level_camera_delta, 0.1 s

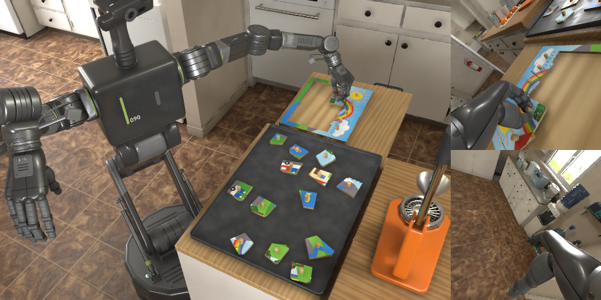R -403 642 536, 0 100 0, 14 0 -99, 96, tips 15 -12 123, 21 106 124, 4 106 125, -13 107 122, -28 104 102. L 386 1091 1451, 0 100 -1, -53 1 85, 4, tips 14 -37 125, 24 -57 125, 6 -55 125, -10 -42 59, -21 -41 53. Base. Camera 1102, -6 68 73, 100 8 0

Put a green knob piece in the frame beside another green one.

R500500500500500500500 L502504501500500500496t500494499i499504499m500502499r499500499l500500500 B500500500
